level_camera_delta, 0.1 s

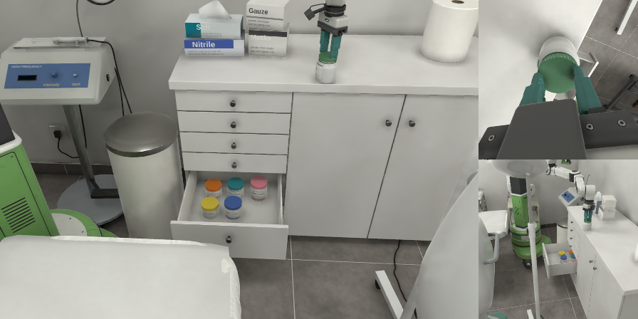R 299 528 1299, 0 100 0, 47 0 -88, 42. Camera 1205, -1 61 80, 100 1 0

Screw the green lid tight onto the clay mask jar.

R500518499
